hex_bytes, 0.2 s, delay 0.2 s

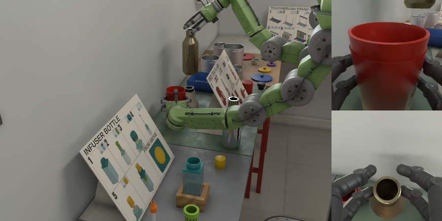R 99 410 1680, -77 63 9, 12 1 99, 28, tips 18 -22 147, 18 22 146, -18 26 147, -18 -25 147. L 28 706 1503, -1 18 98, 100 0 1, 84, tips 19 51 147, 18 -49 146, -18 -49 146, -18 50 146. Base. Camera 815, -1 45 90, 100 2 0

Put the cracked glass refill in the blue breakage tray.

7429FD81C7357FA8A1C6D8008008008008008008007E67F380080E7F380080080080080080073C800800800800800800800800800800800800800800800
